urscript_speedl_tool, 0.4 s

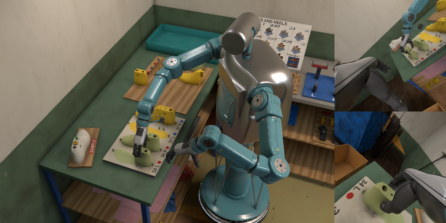R -163 1335 1176, 0 100 1, -40 0 -92, 45, tips 14 17 124, 20 76 126, 4 77 125. L 36 1147 945, 0 100 0, 96 0 -28, 96, tips 15 12 123, 21 -106 124, 4 -106 125. Base. Camera 2246, -2 67 74, 100 3 0

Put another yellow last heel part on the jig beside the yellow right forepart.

speedl(in_tool([0.000, 0.000, 0.000, 0.00, 0.00, 0.00]), a=5) # right
rq_move(145) # right
set_thumb([0.002, 0.005, 0.001]) # right
set_index([0.003, -0.006, 0.000]) # right
set_middle([0.002, -0.008, 0.000]) # right
speedl(in_tool([0.000, 0.000, 0.000, 0.00, 0.00, 0.00]), a=5) # left
rq_move(0) # left
set_thumb([0.000, 0.000, 0.000]) # left
set_index([0.000, 0.000, 0.000]) # left
set_middle([0.000, 0.000, 0.000]) # left
set_base([0.000, 0.000, 0.000])
